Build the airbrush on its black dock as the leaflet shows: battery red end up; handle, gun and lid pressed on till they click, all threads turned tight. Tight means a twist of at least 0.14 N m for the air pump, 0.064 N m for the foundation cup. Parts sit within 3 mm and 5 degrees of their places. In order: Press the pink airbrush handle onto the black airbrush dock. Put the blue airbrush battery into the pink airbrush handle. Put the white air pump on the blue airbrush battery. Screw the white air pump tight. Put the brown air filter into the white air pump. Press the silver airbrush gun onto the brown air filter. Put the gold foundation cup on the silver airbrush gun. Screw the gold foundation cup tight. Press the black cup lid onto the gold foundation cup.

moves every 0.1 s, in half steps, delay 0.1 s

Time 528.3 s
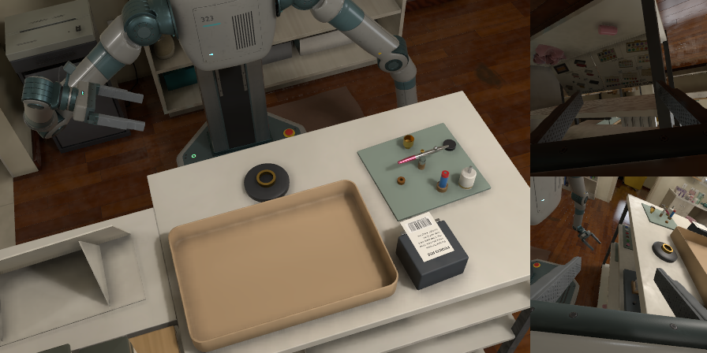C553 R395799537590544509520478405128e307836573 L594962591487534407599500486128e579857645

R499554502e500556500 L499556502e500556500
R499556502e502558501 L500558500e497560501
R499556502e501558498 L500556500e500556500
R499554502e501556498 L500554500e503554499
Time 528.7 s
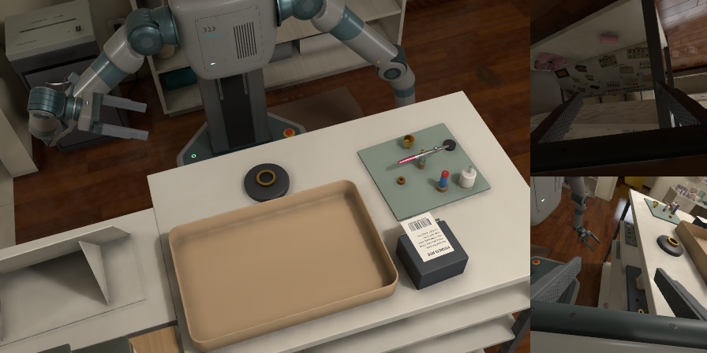C553 R395808537590544509520478405128e307846573 L594971591487534407599500486128e579866645

R499556502e500556500 L500556500e501556498
R499554502e498554499 L502554501e503554499
R499556502e500556500 L500556500e500558500
R499554502e500556500 L500554500e504554501
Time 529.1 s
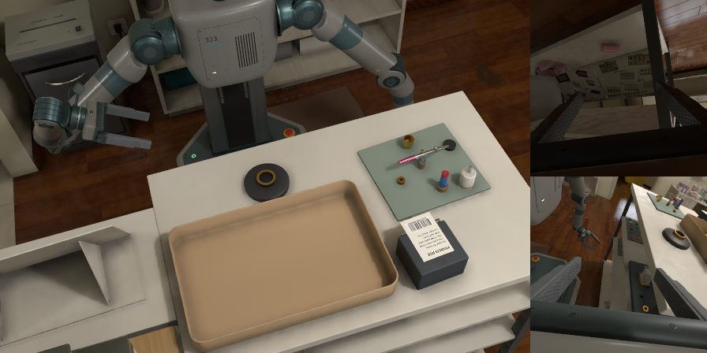C553 R395818537590544509520478405128e307855573 L594981591487534407599500486128e579875645

R499556502e500558500 L499556502e502556501
R499556502e500558500 L499556502e502556501
R499556502e500558500 L499558502e500558500
R499556502e500556500 L500556500e501556498
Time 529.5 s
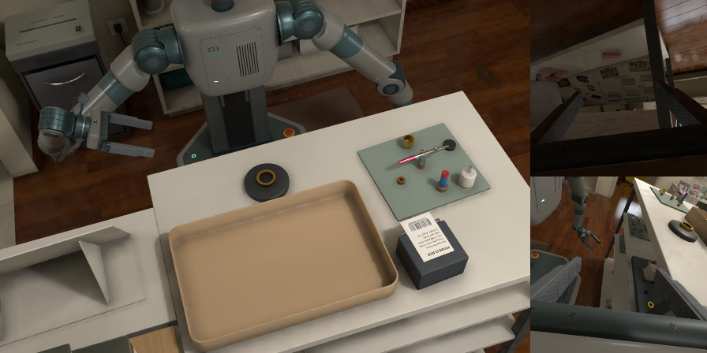C553 R395827537590544509520478405128e307864573 L594990591487534407599500486128e579885645

R499556502e500556500 L500556500e500556500
R499556502e500558500 L500556500e498558499
R499556502e500556500 L500556500e502554501
R499558502e500558500 L500558500e500558500
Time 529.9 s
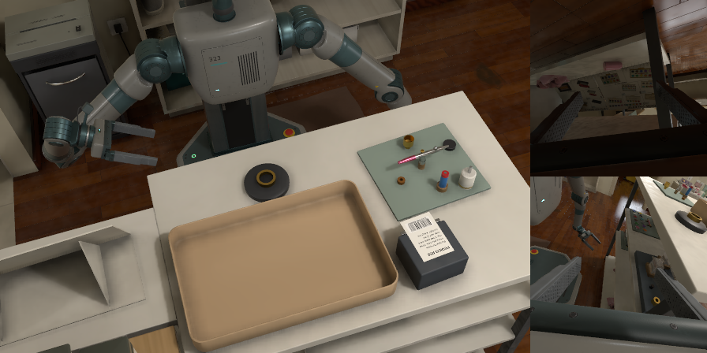C553 R395836537590544509520478405128e307874573 L594999591487534407599500486128e579894645

R499558502e500558500 L500558500e500558500
R499558502e500558500 L500558500e498558499
R499556502e501556498 L500556500e503556499
R499556502e501556498 L500556500e504554499
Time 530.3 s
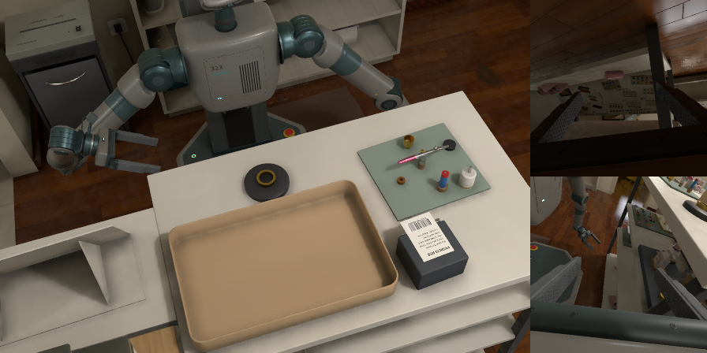C553 R395846537590544509520478405128e307883573 L594999591487534407599500486128e579904645

R499552502e499554497 L500552500e508550501
R499548502e498550495 L500548500e513546500
R499542502e496544494 L500542500e517538500
R500534500e498536495 L500534500e513532500
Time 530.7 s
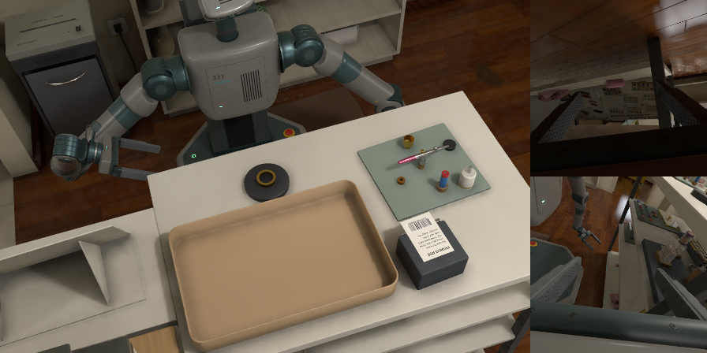C553 R395855537590544509520478405128e307892572 L594999591487534407599500486128e580912645

R500526500e499526497 L499526502e506524500
R499516502 L499516502e500516500
hold
hold
